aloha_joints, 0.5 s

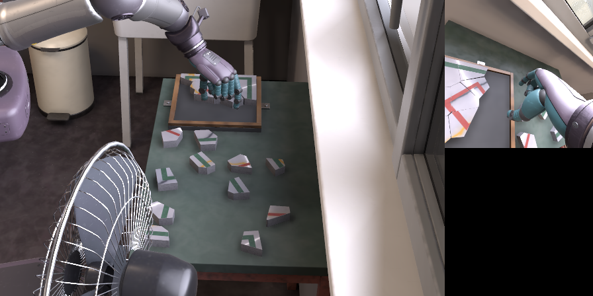R joints 26 66 59 100 -108 71 119, 593 56 77, 2 -1 -100, 76 -65 2, 47, tips 15 4 125, 14 89 125, 7 43 74, -10 40 66, -21 39 59. Torso joints 694. Base. Camera 235 -1382 1052, 20 77 -60, 97 -24 1
[0.452, 1.152, 1.027, 1.747, -1.881, 1.238, 2.084, 0.49, 0.015, 0.004, 0.125, 0.014, 0.089, 0.125, 0.007, 0.043, 0.074, -0.010, 0.040, 0.066, -0.021, 0.039, 0.059, 0.694, 0.000, 0.000, 0.000]

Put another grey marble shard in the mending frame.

[0.407, 1.220, 1.013, 1.602, -1.568, 1.587, 2.589, 0.48, 0.015, 0.004, 0.125, 0.014, 0.089, 0.125, 0.007, 0.043, 0.074, -0.010, 0.040, 0.066, -0.021, 0.039, 0.059, 0.694, 0.000, 0.000, 0.000]
